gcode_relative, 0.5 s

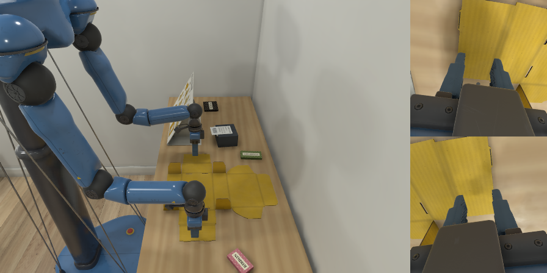R 491 -257 49, -1 11 -99, -1 -99 -11, 40. L 495 205 49, 0 -11 -99, 0 -99 11, 40. Base. Camera 503 -864 903, 3 81 -58, 100 -4 0

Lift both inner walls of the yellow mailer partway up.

T1 G91 G1 X6.5 Y-12.9 Z-9.1 A-0.8 B0.2 C0.0 S39.9
T2 G91 G1 X6.6 Y11.7 Z-9.1 A0.8 B0.2 C0.0 S39.8
